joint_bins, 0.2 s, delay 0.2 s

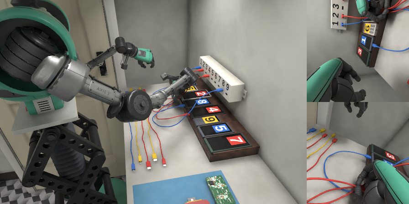R joints 44 3 -40 56 64 -66 -44, 512 67 883, -17 15 -98, 34 94 8, 0, tips 17 39 106, 19 52 109, 7 44 63, -11 43 56, -22 41 51. L joints -1 24 -7 128 -2 -74 -23, 463 284 995, 30 57 -76, -88 47 0, 11, tips 15 -29 124, 15 -66 126, 6 -43 74, -10 -40 66, -21 -39 60. Torso joints 364. Base. Camera 119 -730 1418, 29 80 -52, 93 -37 -6

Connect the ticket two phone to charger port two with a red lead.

129 125 128 122 128 130 125 0 128 128 128 128 128 128 128 128 128 128 128 128 128 128 128 128 128 128 128 128 128 128 29 128 128 128 128 128 128 128 128 128 128 128 128 128 128 128 128 128 128 128
